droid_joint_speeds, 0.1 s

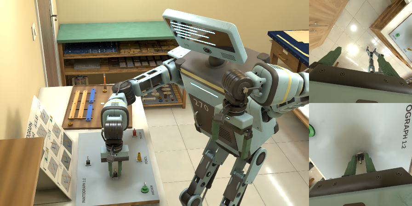R joints 100 11 -81 67 76 -91 -6, 579 -53 43, 1 0 -100, 87 -49 0, 25. L joints 1 132 34 85 128 -99 18, 452 418 389, 0 0 -100, 0 -100 0, 110. Torso joints 445. Base. Camera 1246 1063 1067, -54 -70 -47, -79 61 1

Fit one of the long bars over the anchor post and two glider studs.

[0.19, 0.45, -0.08, 0.53, 0.25, -0.07, 0.10, 0.72, 0.01, 0.02, 0.01, -0.02, 0.01, -0.02, 0.00, 0.00, -0.006, 0.000, 0.000, 0.00]
